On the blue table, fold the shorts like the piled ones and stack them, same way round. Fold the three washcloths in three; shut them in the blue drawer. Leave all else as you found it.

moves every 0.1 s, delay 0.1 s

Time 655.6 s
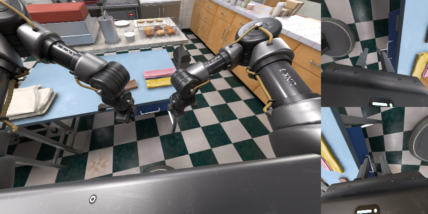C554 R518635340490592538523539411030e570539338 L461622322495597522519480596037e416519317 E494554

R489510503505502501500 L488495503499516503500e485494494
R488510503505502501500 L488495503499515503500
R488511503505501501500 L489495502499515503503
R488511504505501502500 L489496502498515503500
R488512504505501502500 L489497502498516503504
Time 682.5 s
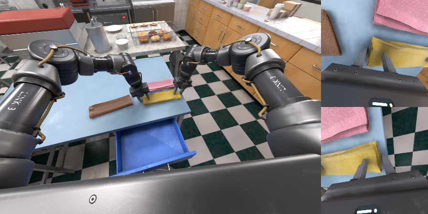C554 R532643383481598495595519525043e575547338 L474643368519598505595480525044e423547324 E494554

hold
R500500500 L500500500
hold
hold
hold
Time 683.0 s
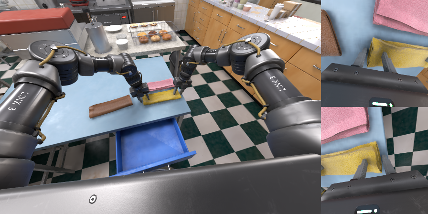C554 R532643383481598495595519525043e575547338 L474643368519598505595480525044e423547324 E494554

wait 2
R500501500501500498500 L500501500500500502500
R500502500501500497497 L500502500499500503497
hold
R499501500500500500492 L501502500500501500493
R498501500499500502500 L502502501501500498500
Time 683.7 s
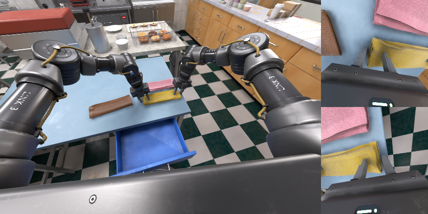C554 R532643383484599496595517525035e574547338 L475643368517598504595483525037e425547324 E494554

R498502499499500503497 L502502501501500497495
R497502499499500503500 L503501500501500497500
R498502500499500503496 L502501500500500497496
R497501500499500503500 L502501500500500497500
R498501500499500504496 L501502501501500497496
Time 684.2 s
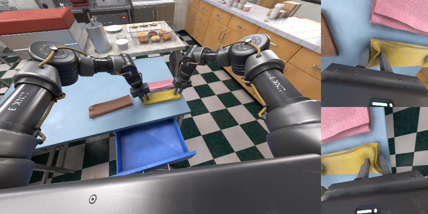C554 R531643383479598494594522525028e576548338 L476643368522597506594478525029e422548324 E494554

R498501499499500504500 L502501501501500496500
R498502499499500504497 L502501501501500496495
R497501499499500504500 L502501501501500496500
R498501500499500504495 L502502501501500496496
R498501500499500503500
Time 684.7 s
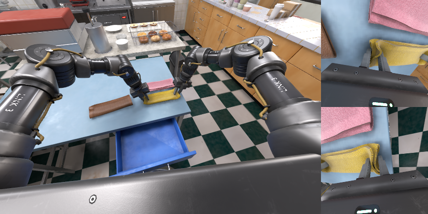C554 R529643382472596493593529524018e579549338 L477643368528596508593471524018e418549323 E494554

R498501500499500502496 L502501500500500498495
R497501500
R498501500500500500496 L502501500500500500495
R497500499 L502501501
L502501501
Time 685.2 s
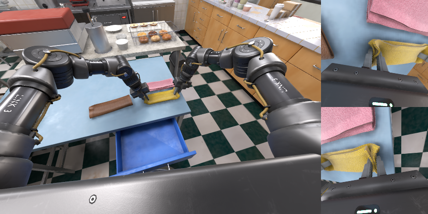C554 R529643382470595492592531524012e579550338 L478643368530595508592469524013e417550323 E494554

L502501500
hold
R499501500500500500495 L501501500500500500495
hold
R499501500500500500496
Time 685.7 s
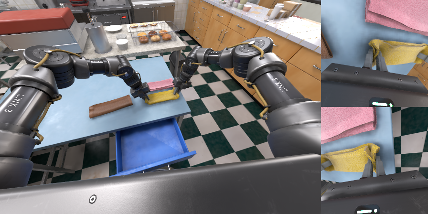C554 R528643382470595492592531524010e579549338 L478643369530595508592469524011e418549323 E494554

hold
hold
L500502500500500500490
hold
L500503500500500500496
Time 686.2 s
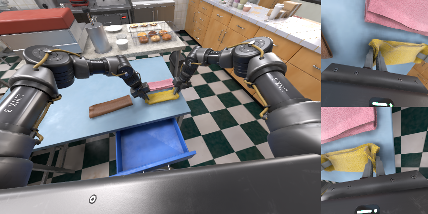C554 R528643382470595492592531524009e579549338 L478643369530595508592468524010e418549323 E494554

L500503500499500500495
L500503500499500500495
hold
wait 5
R500494500 L499497499500500501500
R500488499500500499500 L499490498500500502500
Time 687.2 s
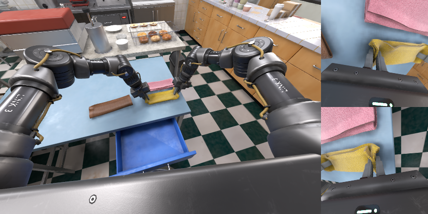C554 R528643382470595492592531524009e579549338 L478642369531595508592468524010e418549323 E494554

R500483498 L499486497
R500484496500500499500 L500485496500499502500
R499485493500500499500 L499485493500499502500
R498487489 L497487489499500502500
R497489484500500498500 L496489484499500502500
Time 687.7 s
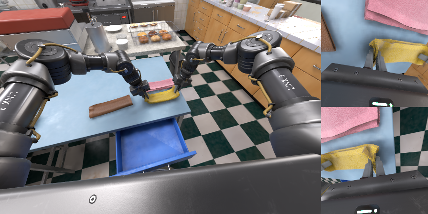C554 R528636380472596492593529524009e581543337 L478636366527596508593472524009e417544322 E494554

R496490480501500498500 L494490480
R494490478501500498500 L494491477499500502500
R495491478 L494491478
R497494485500500499500 L496494485
hold
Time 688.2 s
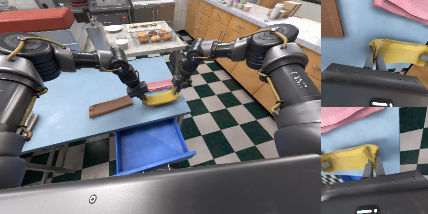C554 R526631370474596493593526525009e587540336 L476632357525597507593474525009e411540321 E494554

L500500499
hold
R500500500
hold
hold
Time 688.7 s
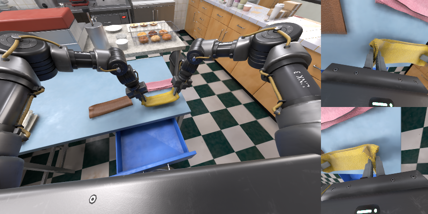C554 R525631369475596493593526525009e586540336 L476631356525597506593474525009e411540320 E494554

L500499499
hold
hold
hold
R497498488 L497498488500500501500
R494497476500500499500 L494497477e489494496
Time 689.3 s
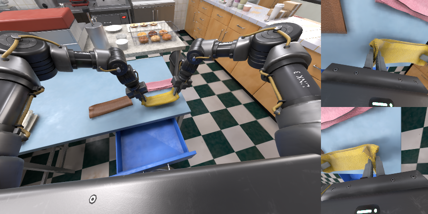C554 R525631368475597493593526525009e587539335 L475631355525597506594474525009e410539320 E494554

R492496468 L491496469500500501500e484492494
R491496468500501498500 L490495469500500501500
R491497468 L491497468
R492498468500500499500 L491498469499500501500
R492500467500500499500 L491500468499500502500
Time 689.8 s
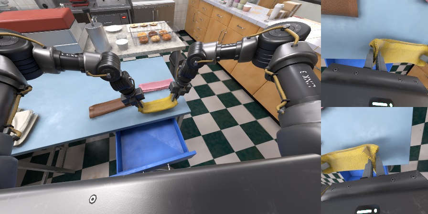C554 R521630353477597494594524524009e590538335 L471630340523597507594476525009e402537317 E494554

R491501466501500498500e497496500 L490500467
R490502465 L490502465499500502500e492498496
R490502464500500498500 L489503464499500502500e491496496
R489503465500500498500 L489503465499500502500
R491506465500500498500 L490505465499500503500
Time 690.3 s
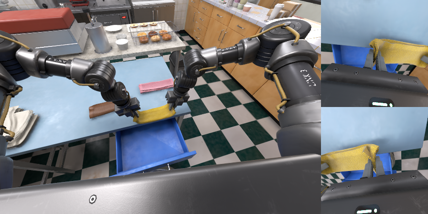C554 R517630336479598495595521524009e587538335 L467630323521598506594478525009e397536315 E494554

R492505467500500498500 L492505467
R494505469500500498500 L494506468499500502500
R496506470500499498500 L495507470499500502500
R497508472501499498500 L496508471499500503500
R498510473501499498500 L497509472499499503500
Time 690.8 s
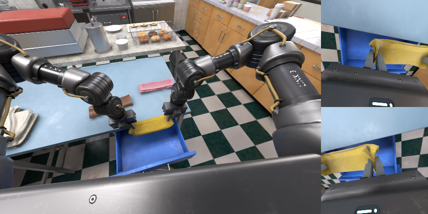C554 R514633321482598496595519525008e580540337 L464633308518598505595482525009e398538316 E494554

R498511474500499497500 L498511472499499503500
R499513475 L499513473
R500514477500500497500 L499514475499500502500e519511508
R501516479501499498500 L500516477499499502500
R501516480501499498500 L502516479499499503500
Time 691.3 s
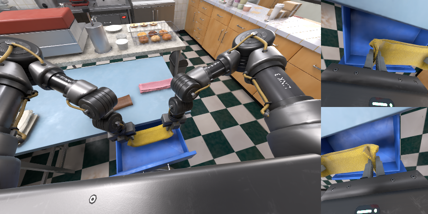C554 R513640310486599496595515526008e572545338 L463639296514599504595485526009e406543319 E494554

R503517481500499498500 L503518480
R504519482499500498500 L503518482498500502500
R504521483499500498500e488517500 L503521483
R503523484499500498500 L502523484498500501500
R503524485 L503525485498500501500
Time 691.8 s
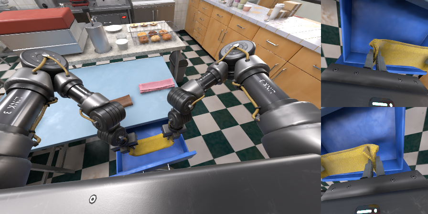C554 R514649301488599495596513526008e566554338 L465649287512599502595488527009e414555322 E494554

R503526486499500498500 L502526486498500502500
R503526488499500498500 L502526488
R503526491500500498500 L502526490499500501500
R503526493500500498500 L501526492499500501500
R501526495 L501526494
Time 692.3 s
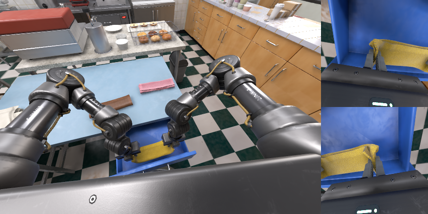C554 R516662296491599494596511526008e563567337 L466662282510599500596490527009e416569320 E494554

R501526496 L500526496
R502527497500500499500 L500527497499500502500e499522494
R502527497 L500527497
R501525497501500498500 L501525497e496525490
R501517498 L500516498
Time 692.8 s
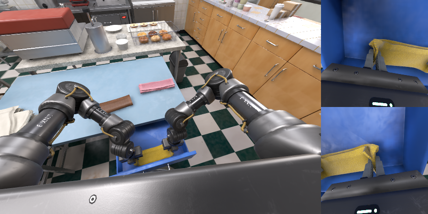C554 R516675294492599494596509526008e563578334 L466675280509600499596492527009e415582316 E494554

L500507499
R500501500500500500500
hold
hold
hold
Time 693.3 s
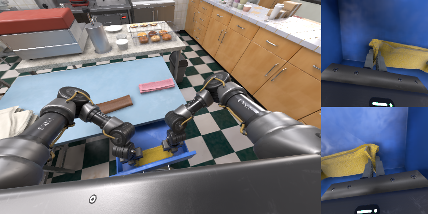C554 R516677294492600494596509526008e563580333 L466676280509600499596492527009e414584316 E494554

hold
L500502500
R500502500 L500504501
R500503500 L500505501
R500504500 L500505501
R500499500 L500499500
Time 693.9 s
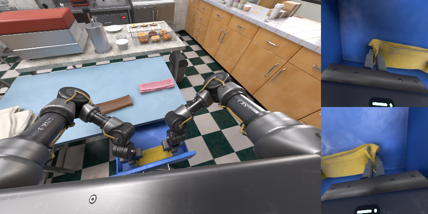C554 R516677294493600494596509526008e563580333 L466677280509600499596492527009e414584315 E494554

hold
hold
hold
hold
hold
hold
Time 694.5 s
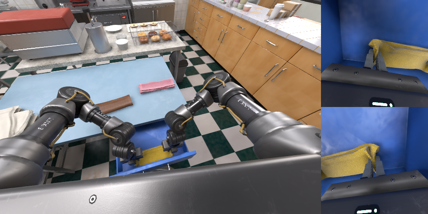C554 R516677294493600494596509526008e563580333 L466676280509600499596492527009e414584316 E494554

hold
L500501500
hold
R501500501500500500507 L499501500501500500510
R503500501 L498501500500500500507
R504500501500500499514 L496501499500500501514
R505501501 L496500499
R504500501500500499507 L496499499500500501513
R505500501501500499500 L496500499
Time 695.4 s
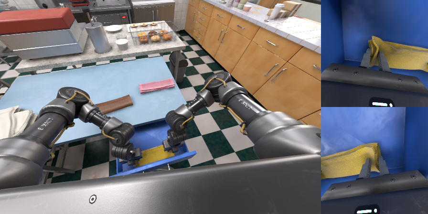C554 R518677294493600494596508526029e565579333 L465677279508600499596493527029e414584315 E494554

R504500501501500499507 L496500499500500501507
R504500501 L496500499500500501500
R504500502500500499507 L496499499500500501507
R505500502 L496500499
R505500501500500499506 L496500499499500501507
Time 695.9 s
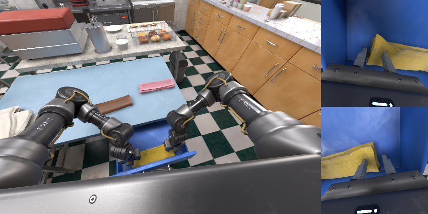C554 R520677295495600495596506526049e565579334 L463677279507600499596494527050e413583315 E494554

R504500501500500499500 L496500498
R503500501 L496499499500500501500
hold
R501500500
hold
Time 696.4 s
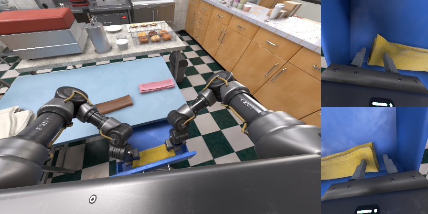C554 R521677295495600495596506526049e566579334 L461676279506600499596495527050e412583315 E494554

hold
R500489500500500499500 L500490500
R499477501 L500479501
R499469502501499499500 L500471502499500500500
R499469503 L500470503
R499469504 L499468504500500500500
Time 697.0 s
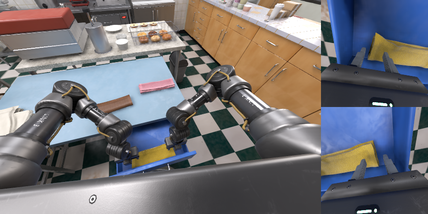C554 R521667296497600496596504527049e564570336 L461667279506600498596495527050e414575319 E494554

R498467507501500501500 L499467506
R498466509e501465506 L498466509501500500500
R497465512501500501500e502462505 L498465512501500500500
R496465514501500501500 L498465514502500500500
R496466516 L497466516502500499497e493454501
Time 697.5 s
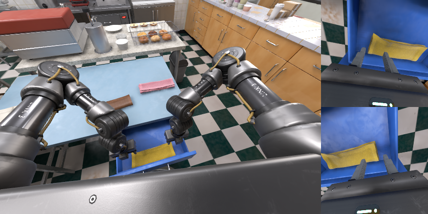C554 R520648302495600498596506527049e565554338 L460648285506600500596494527050e415557322 E494554

R497470517501500501500 L497470517e492454499
R497473519501500501497 L497473520501500500500e488458496
R497477521502500502500 L498477522502500500500e487468494
R497478525502500502500 L499478525503501499500e484472493
R499481529503500502500 L500481529503501499500
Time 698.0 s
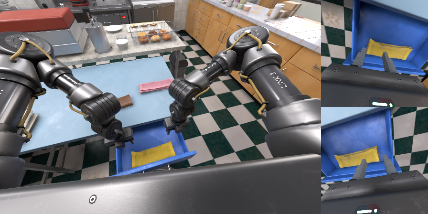C554 R518637310493600500596507527046e570541338 L459637294507600503596493527047e410538320 E494554

R500480533503500502500 L502480534504501499500
R503483536503501503500 L503483538504500499500
R503482540503501503500 L504483541504500499497
R505484543503501503500 L505484544504500499497
R504486544503500502497 L505485545504501500500
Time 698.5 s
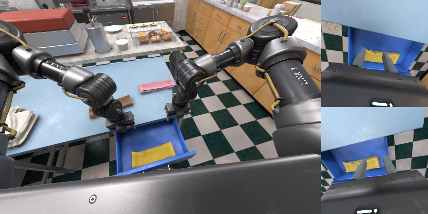C554 R519629328488599505596510527046e581535336 L461629312508599509596489525044e403531316 E494554

R505488544503500502500 L505487546504501500500e499490497
R505490544503500503500e514493496 L506490546504500499500e501491497
R505492545503500503500 L506493546504500499500e502497500
R504495544503500503500 L505495545504500499500e503500501
R503498543503500502500 L504498544504501499500
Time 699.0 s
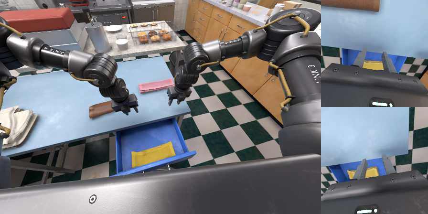C554 R521624350484598509595513528043e588532334 L463624335509598515596487524044e403527316 E494554

R503500543503500502500 L503500544504500499500
R503501543503500502500 L504500543504500499500
R503501543504500502500 L505501543504500499500
R503502543504500503500 L505502544504501499500
R502502544503500503500 L504503544504500500500
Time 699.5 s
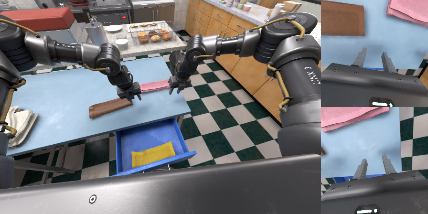C554 R522624371480597514595515528043e587534335 L465624356511597521596484522044e407530318 E494554

R503503544503500502500 L503503544504500500500e516505506
R502503543503500502500 L504503543504500499500e517506506
R502504542503500502500 L503504542504500499500e517508506
R501505541503500502500 L502505541504500499500e517511506
R501508540503500502500 L501508541
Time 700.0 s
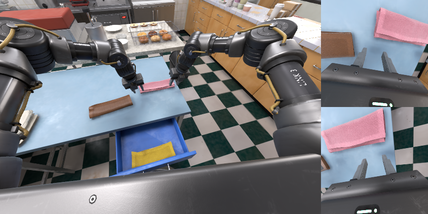C554 R523626392477596517594518529043e579539337 L466626377512596526596482521044e416534321 E494554

R501513540 L501513539502500500500
R500518539 L501518539502500500500
R499520536502500500500 L500519536502500500500
R499514524 L499514524502500500500
hold
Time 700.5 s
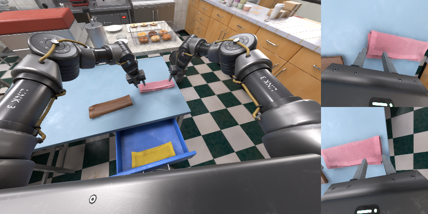C554 R523634409475595519594518530043e563549338 L466634394512595529596481520044e428544324 E494554

hold
hold
hold
hold
R500501501 L500501501
